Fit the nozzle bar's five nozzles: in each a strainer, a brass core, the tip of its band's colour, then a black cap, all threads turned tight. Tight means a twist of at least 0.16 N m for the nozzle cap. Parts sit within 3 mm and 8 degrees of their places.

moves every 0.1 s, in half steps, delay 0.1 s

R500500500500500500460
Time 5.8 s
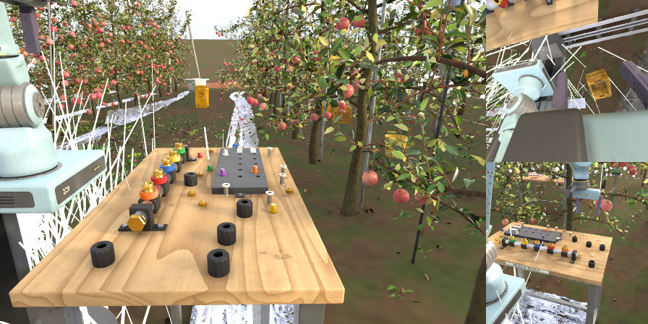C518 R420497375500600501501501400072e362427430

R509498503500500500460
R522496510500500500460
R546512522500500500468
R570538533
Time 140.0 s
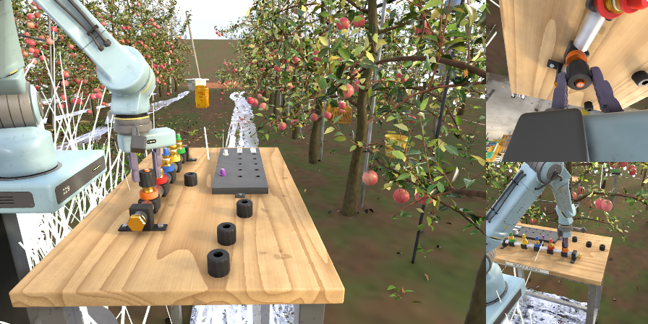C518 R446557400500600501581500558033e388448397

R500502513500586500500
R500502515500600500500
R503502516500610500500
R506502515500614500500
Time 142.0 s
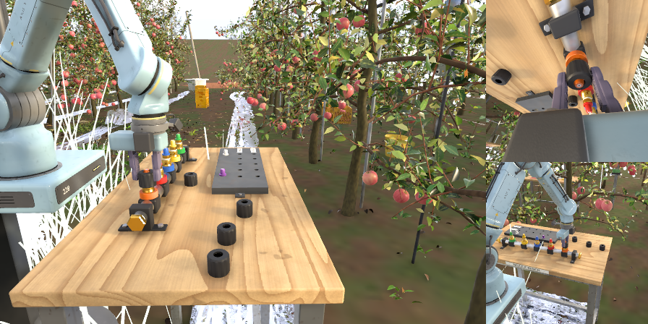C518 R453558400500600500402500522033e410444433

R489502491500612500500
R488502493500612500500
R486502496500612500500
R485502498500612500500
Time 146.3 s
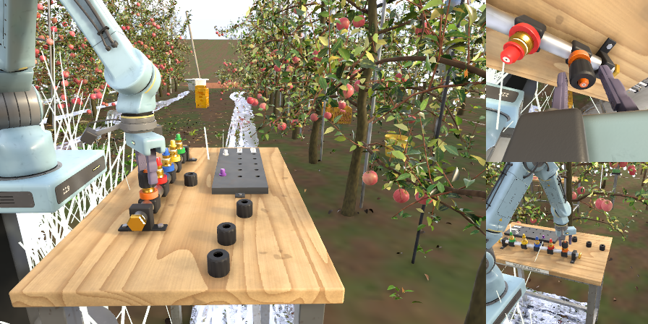C518 R446558405500600501570501428044e396442414

R492500481500386500500
R498500480500388500500e474518449
R503500480500392500500e476520449
R506500484500402500500e484518459
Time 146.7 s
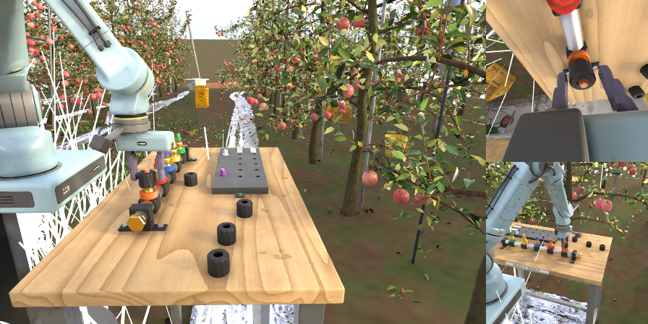C518 R444558402500600500600500504044e391445404

R510500491502420499500
R510502497502448499500
R504500499500478500500
hold
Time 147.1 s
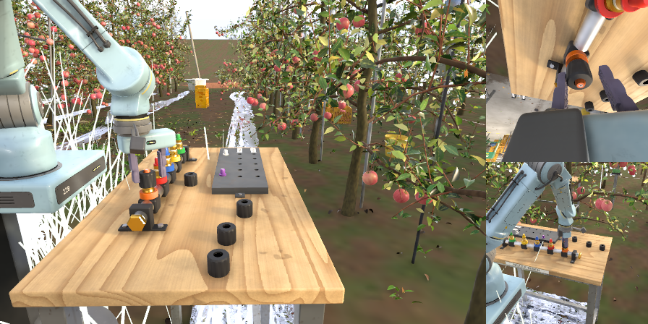C518 R446558399500600501580499560044e388448397

hold
R500500500500502500481
hold
hold
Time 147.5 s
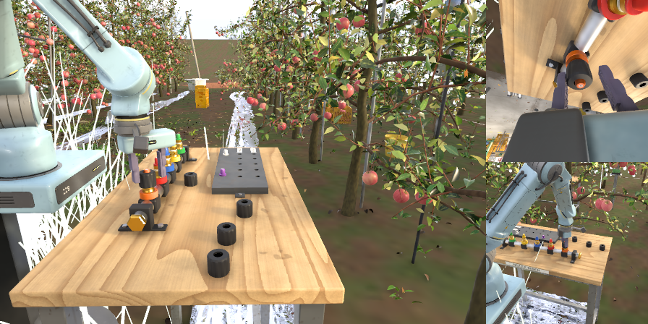C518 R446558399500600501579500561043e388448397

hold
hold
R500500500
R500500500500506500500
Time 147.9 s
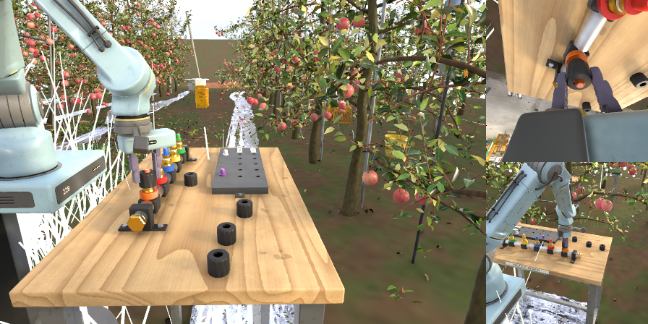C518 R446558399500600501579500561032e388448397

R497500505500532500490
R496500507500562500500
R497500511500586500500
R498500515500600500500
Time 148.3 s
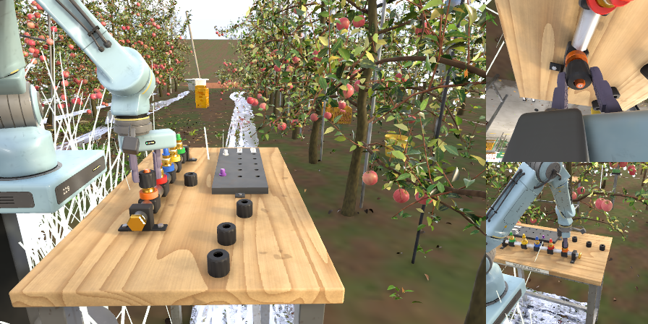C518 R446558400500600501591500541032e389447400

R501500516500610500500
R503500516500614500500
R506500515500612500500
R510500514500614500500
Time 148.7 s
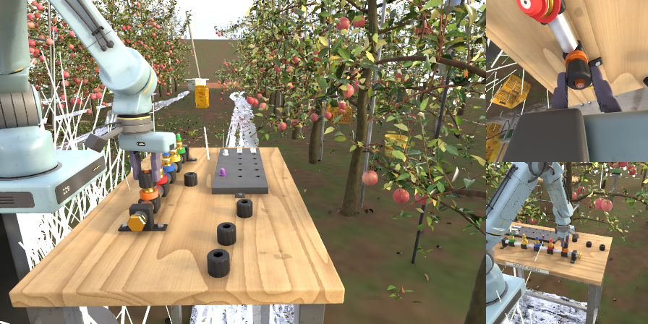C518 R446558403500600500593500463032e393444408

R512500511500614500500
R513500509500614500500
R514500506500614500500
R515500502500614500500
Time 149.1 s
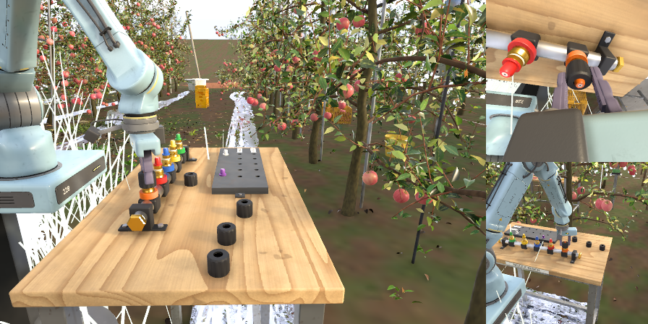C518 R448558405500600500533500406032e398442417

R516500499500614500500
R515500495500614500500
R512500492500614500500
R512500490500614500500
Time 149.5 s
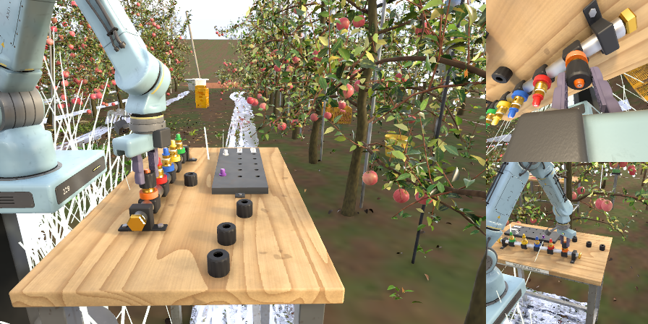C518 R451558405500600500451500413032e404443425

R509500489500614500500
R506500486500616500500
R502500487500614500500
R500500485500614500500e517506522
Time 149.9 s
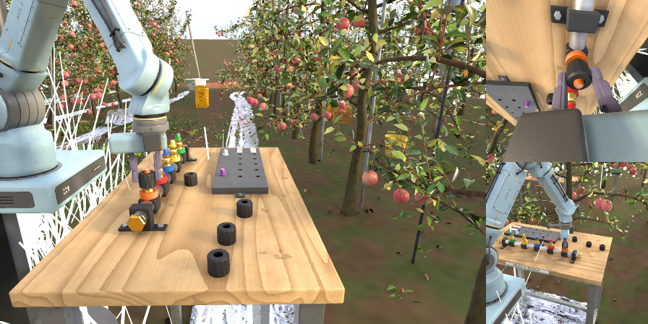C518 R453558402500600500402500481032e409444431

R496500487500614500500
R494500487500614500500
R491500490500614500500
R489500491500614500500
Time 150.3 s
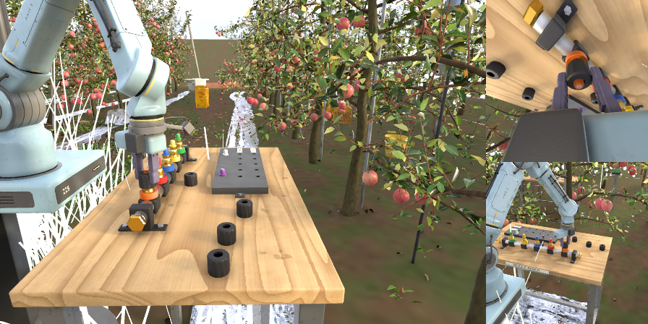C518 R452558399500600500421500561032e413446437

R486500496500614500500
R487500498500612500500
R487500500500594500500
R490500501500570500500
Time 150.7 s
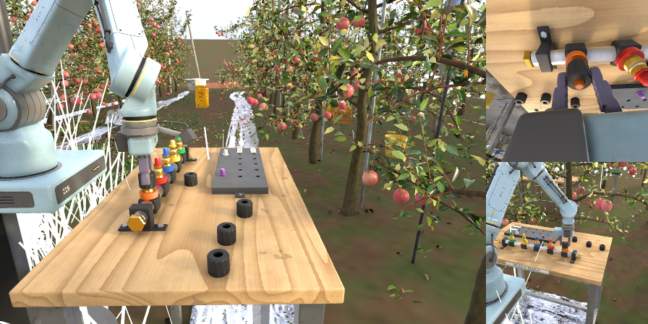C518 R449558397500600500494500600032e417448444

R496500501500540500500
hold
hold
R500500500500500500500
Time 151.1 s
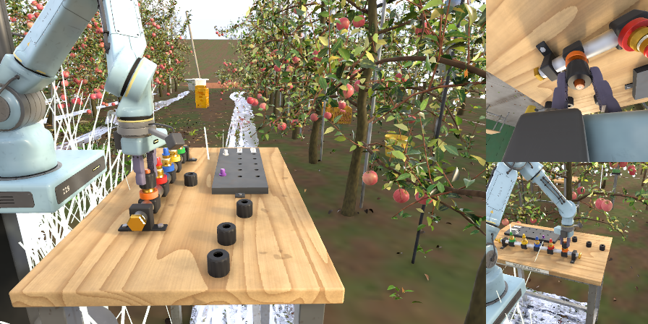C518 R448558398500600500527500596032e419449448

hold
hold
hold
R500500500500500500511
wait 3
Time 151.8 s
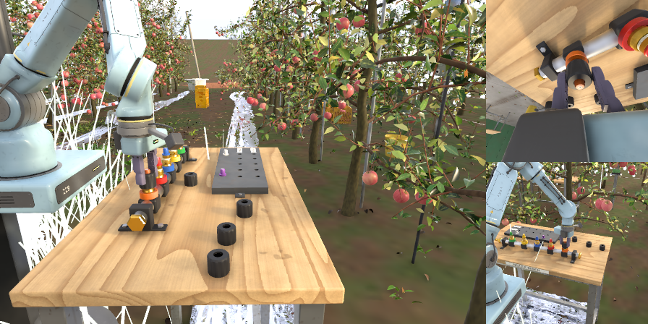C518 R448558397500600500528500596039e419449448

R502500499500496500500
R505500496500474500500
R508500493500448500500
R511500495500420500500
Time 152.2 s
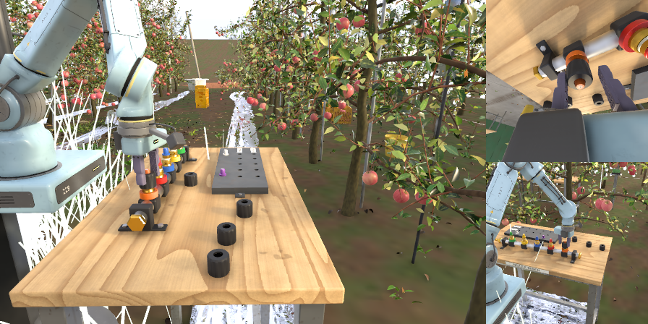C518 R449558397500600500520501598043e418449447

R516500499500398500500
R519500507500388500500
R518500511500386500500
R515500514500386500500
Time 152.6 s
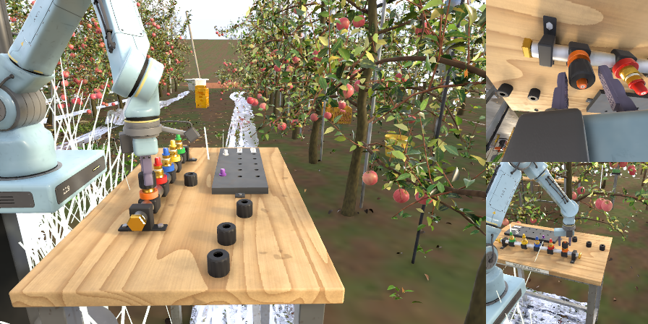C518 R452558397500600500452500588043e415447440

R511500516500386500500
R507500517500384500500
R502500520500386500500
R500500521500388500500
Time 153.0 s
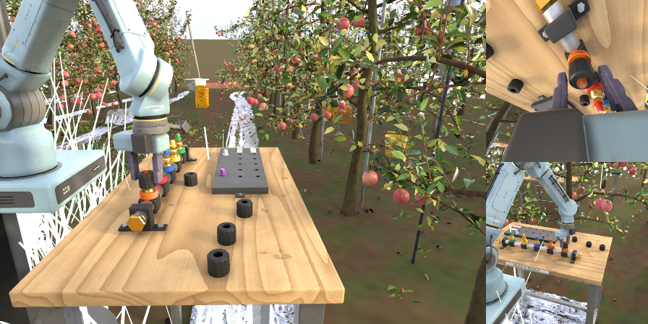C518 R454558400500600500402500521043e412445434

R496498520500388500500
R491500517500386500500e473492466
R486500515500384500500
R484500511500386500500
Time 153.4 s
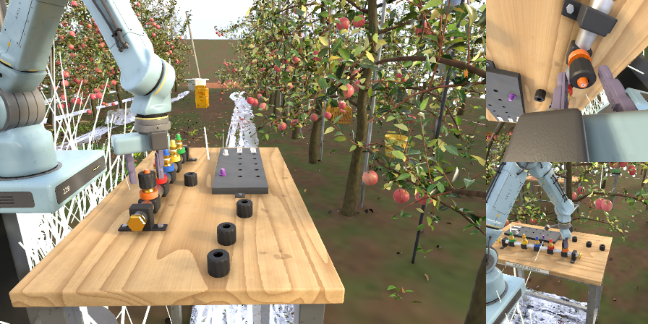C518 R453558405500600500420500440043e407444428

R484500509500386500500
R480500504500388500500
R479500500500388500500
R480500497500388500500
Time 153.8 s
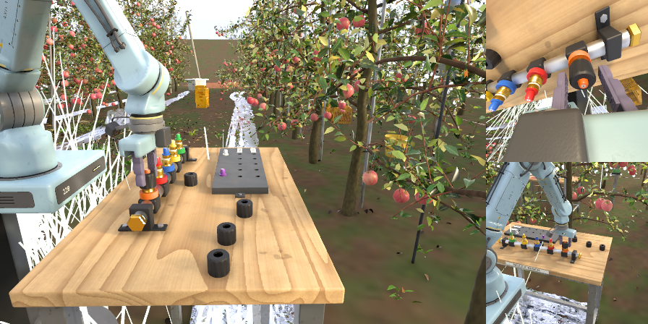C518 R450558407500600500494500400043e401442421

R483500493500386500500
R484500488500384500500
R485500486500386500500
R490500482500386500500
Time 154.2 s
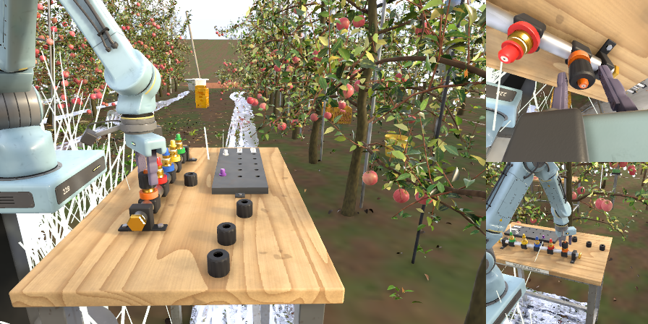C518 R446558405500600500571501430043e396443413

R494500481500388500500
R499500482500390500500e476516449
R501500481502390499500e478520448
R506500484502404499500e485518458
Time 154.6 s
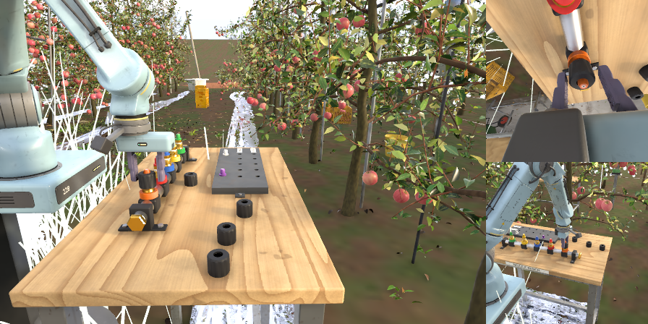C518 R444558402500600500600500507043e391445404

R510500491500422500500e493516471
R510500497500452500500
hold
R500502500500498500500
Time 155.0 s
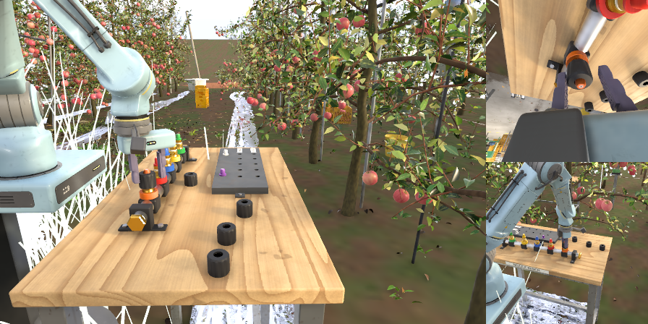C518 R446558399500600501580500560043e389448397

R500502500
R500500500500500500482
hold
hold
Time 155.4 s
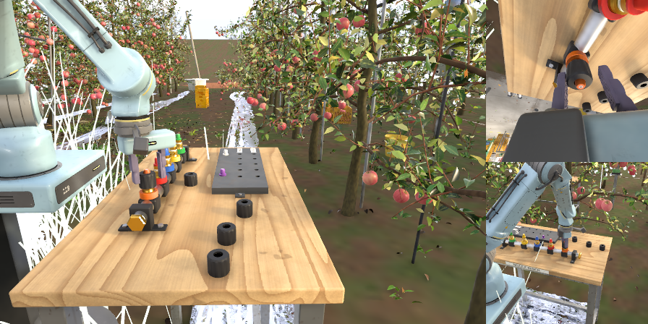C518 R446558399500600501579500561043e389448397

hold
hold
hold
hold
R499500502500522500490
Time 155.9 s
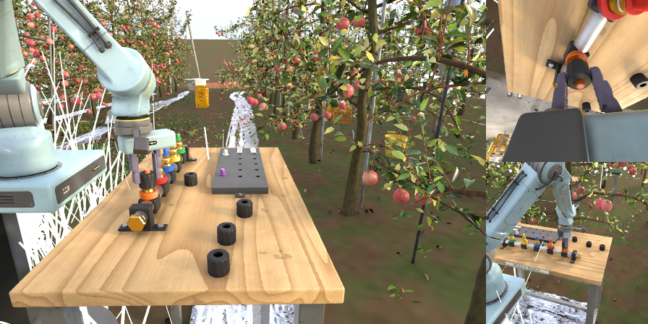C518 R446558399500600501579500561032e389448397

R496500507500550500500
R497500511500578500500
R496500514500596500500
R498500515500606500500
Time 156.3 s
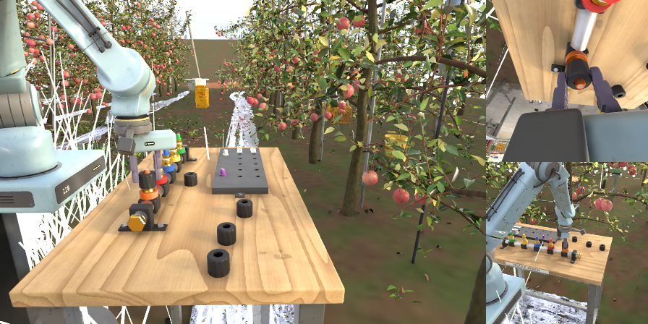C518 R445558401500600501595500532032e390447401

R503500516500612500500
R505500515500614500500
R508500514500614500500
R510500512500616500500
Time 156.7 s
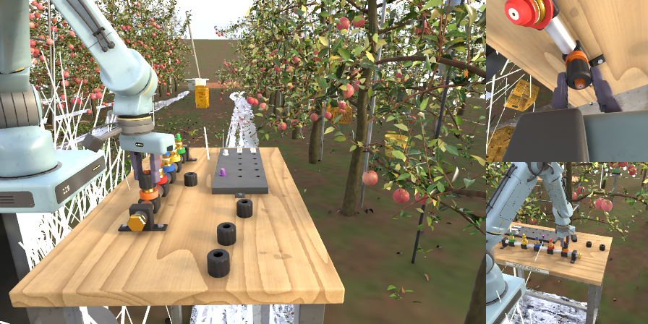C518 R446558404500600501588500452032e394443410

R514500511500614500500
R514502506500614500500
R516502504500614500500
R515502500500614500500
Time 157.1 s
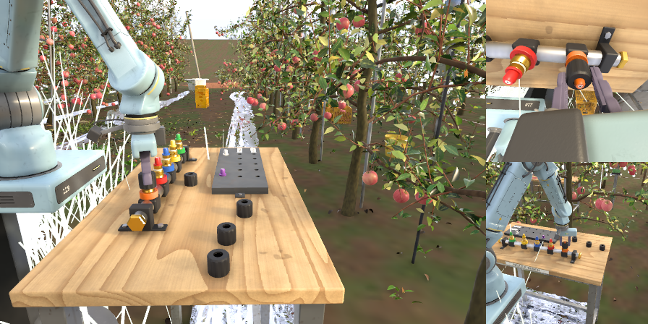C518 R448558406500600500521500402032e400442418

R516500497500614500500
R513500494500614500500
R512500490500614500500
R509502489500616500500
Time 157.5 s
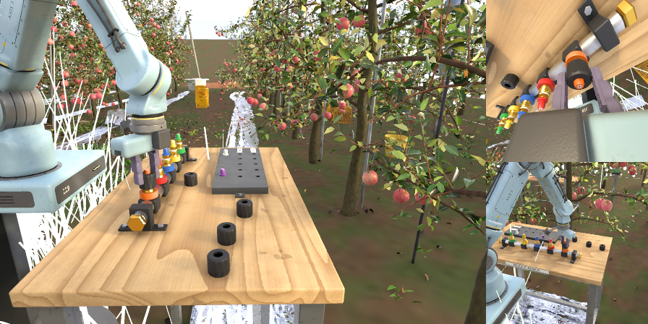C518 R452558405500600500440500420032e405443426

R507502488500614500500
R504502486500614500500e517508522
R500502485500614500500
R498502486500614500500
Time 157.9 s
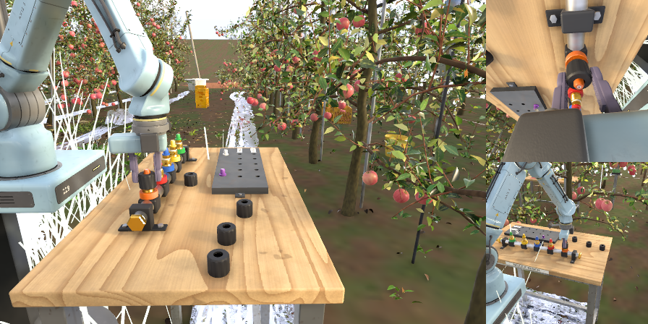C518 R453558402500600500400500494032e410444432

R494502487500614500500
R490502488500614500500
R489502491500614500500
R488502493500614500500
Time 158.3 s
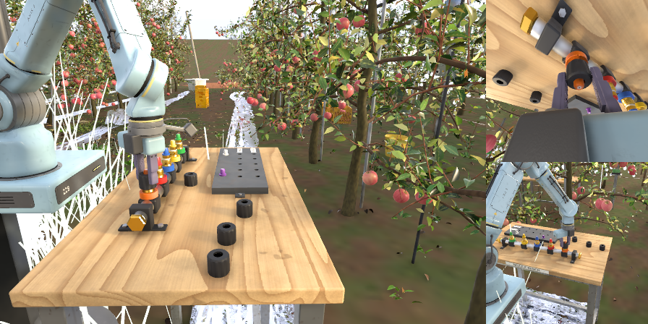C518 R452558399500600500429500571032e414446438

R486502496500614500500
R487500498500602500500
R490500501500582500500
R494500502500552500500
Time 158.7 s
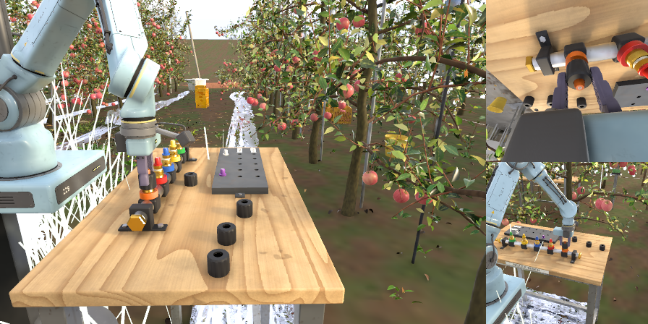C518 R449558397499600500504500600032e418449446

R498500501500522500500
hold
hold
R500500500500498500511
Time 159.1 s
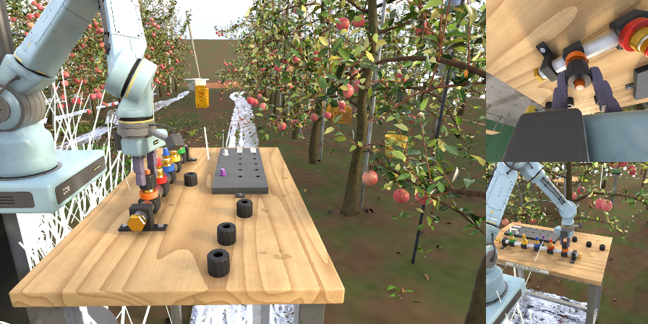C518 R448558398500600500528500596032e419450449

hold
hold
hold
R502500499500492500500
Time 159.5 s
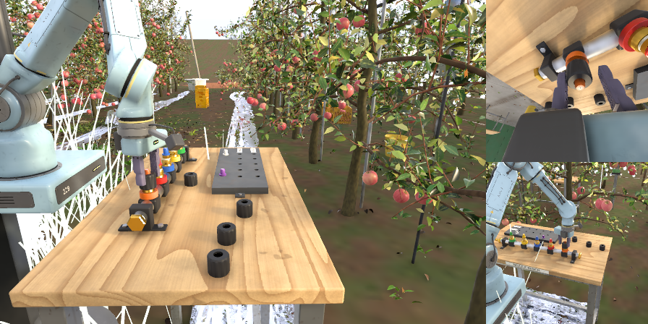C518 R448558397500600500527500596043e419450448

R505500496500468500500
R510500493500440500500
R513500496500414500500
R517500501500398500500
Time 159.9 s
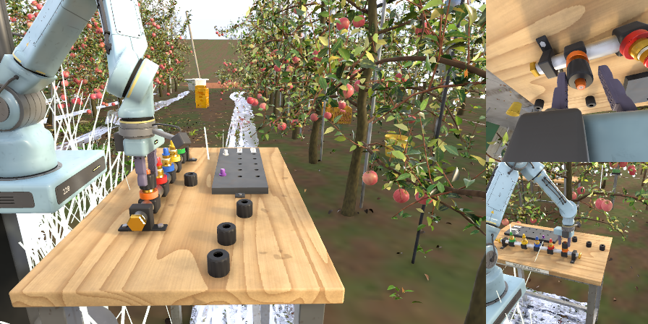C518 R449558397499600500504500600043e418449446

R517500507500392500500e480488460
R516500510500390500500
R512500513500390500500
R511500516500392500500
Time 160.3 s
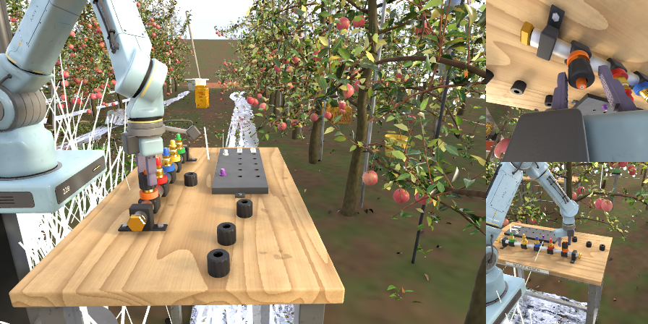C518 R453559398500600500431500573043e414447438

R507500517500390500500
R503500518500390500500
R499500519500390500500
R495500518500392500500
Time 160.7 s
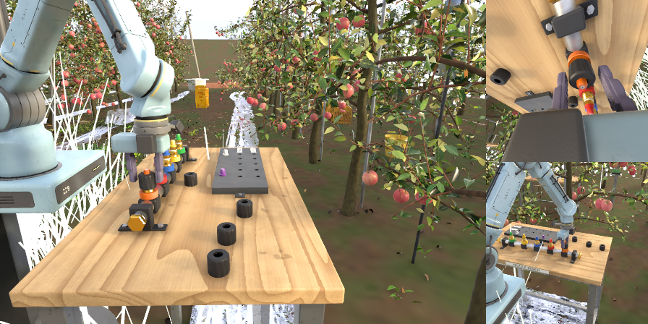C518 R454559402500600500400500499043e410445432

R491500517500392500500
R488500516500390500500
R485500513500390500500
R484500509500390500500
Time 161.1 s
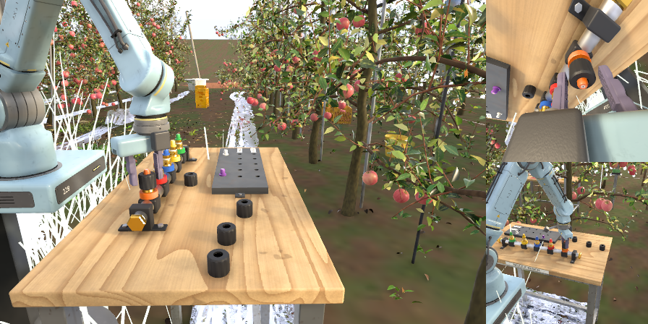C518 R453559405500600500433500426043e406443427

R481500506500390500500
R482500501500390500500
R480500497500392500500e473500460
R481500493500392500500e473502458
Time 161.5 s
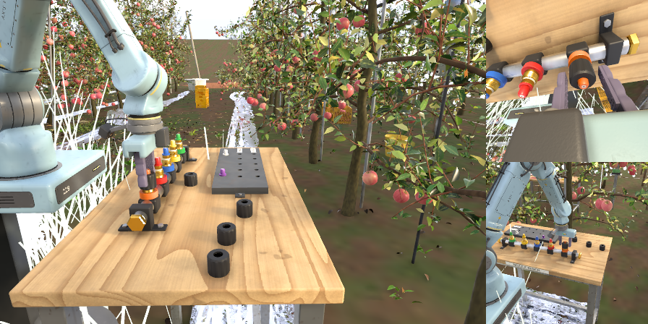C518 R449559407500600501509501400043e401442420

R482500489500390500500e473504460
R486500488500390500500e476506461
R489500484500390500500e475508457
R493500483500390500500
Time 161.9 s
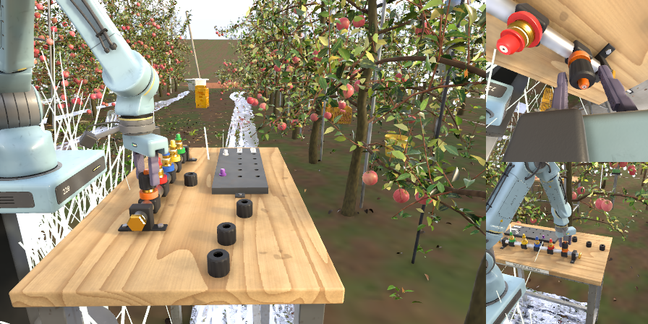C518 R445559405500600501579501439043e395443411

R497500482500390500500
R501500481500396500500
R506500486500410500500
R508500491500432500500
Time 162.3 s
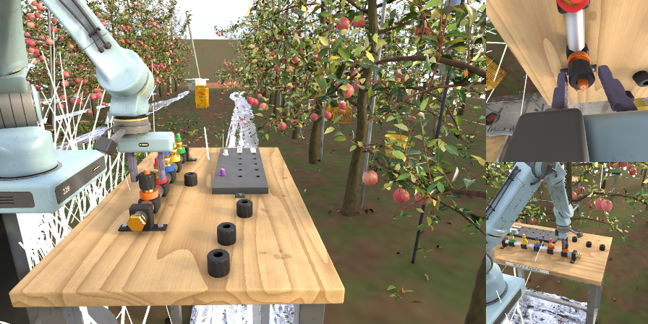C518 R444559401500600500599500516043e390446402

R505500496500464500500
hold
hold
R500500500502502499482
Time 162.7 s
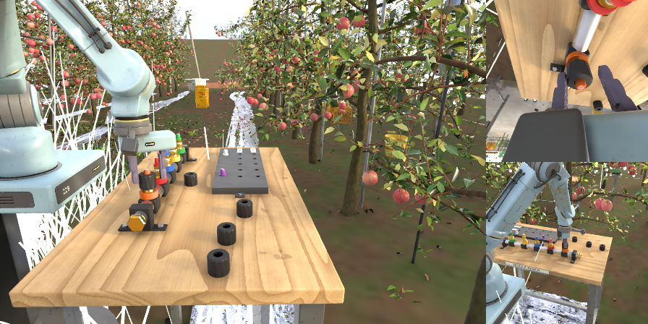C518 R445559400500600500589500546043e390448399

hold
R500500500500500500500
hold
hold
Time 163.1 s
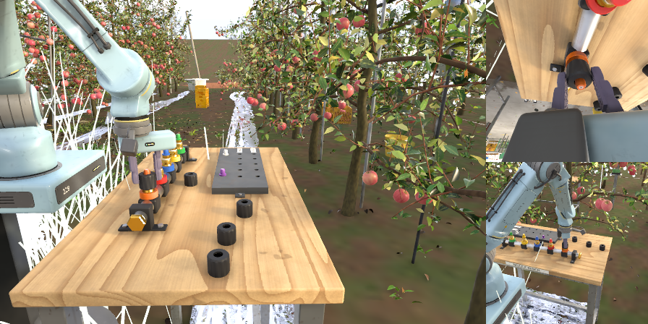C518 R446559400500600501589500545033e389448399

R499500502500518500500
R498502507500546500490
R499502511500576500500
R500502515500598500500
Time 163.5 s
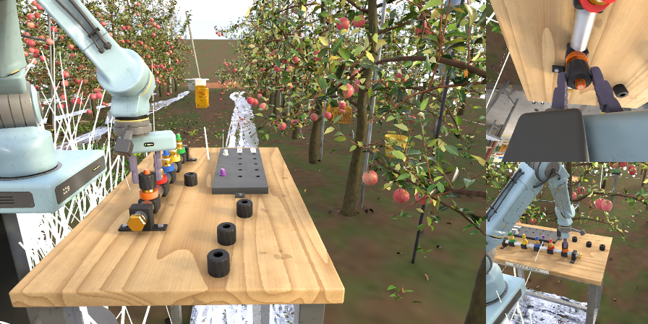C518 R445559401500600501595500531033e390447401

R503502516500608500500
R505502515500614500500
R508502514500614500500
R510502512500614500500
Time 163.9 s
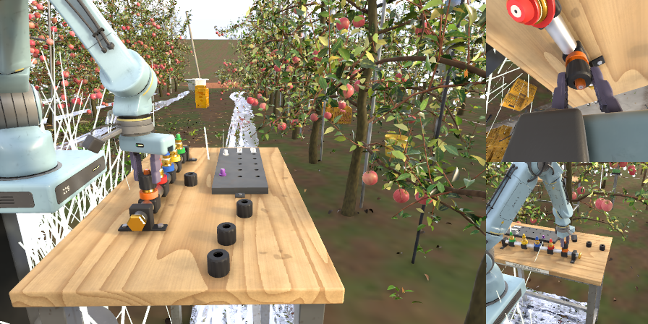C518 R446559404500600501589500455033e394444409

R513502509500616500500
R514502506500616500500
R516502504500616500500
R515502500502618499500
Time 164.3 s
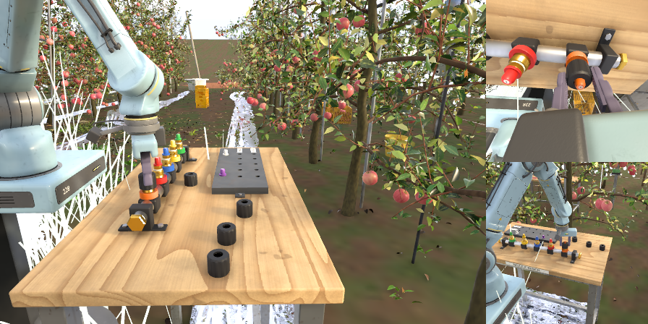C518 R448559406500600500524500403033e400443418

R516502497502618499500
R513502494500616500500e522506525
R512502490500616500500e521506523
R509502489502618499500
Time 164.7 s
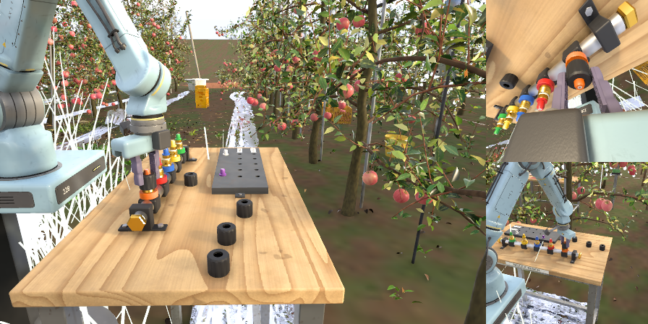C518 R452559405500600500441500419033e405443425

R507502488502616499500
R504502486502616499500
R500502485502616499500
R496502487502616499500
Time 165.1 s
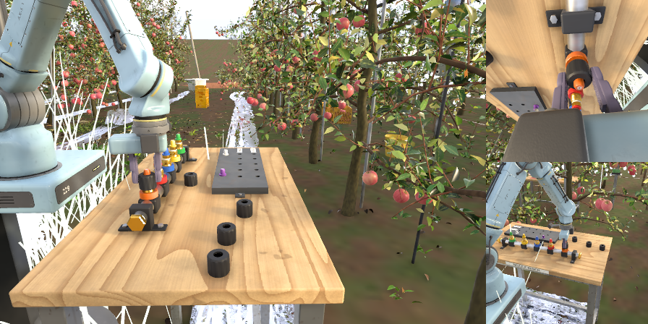C518 R453559402500600500400500493033e410445431

R494502487500618500500
R490502488500616500500
R489502491500610500500
R488502495500598500500
